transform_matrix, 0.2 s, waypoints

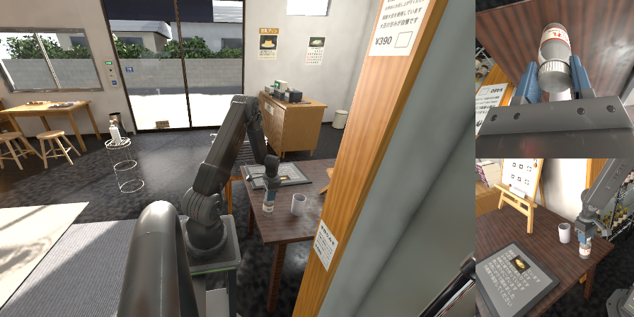R 296 284 120, 0 0 -100, 0 100 0, 41. Camera 34 -410 714, 13 87 -48, 99 -15 0
matrix: -1.000 0.000 0.000 0.296 0.000 1.000 0.000 0.284 0.000 0.000 -1.000 0.120; gripper: 0.041

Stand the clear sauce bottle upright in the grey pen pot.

matrix: -1.000 0.001 -0.001 0.296 0.001 1.000 0.000 0.284 0.001 0.000 -1.000 0.170; gripper: 0.032
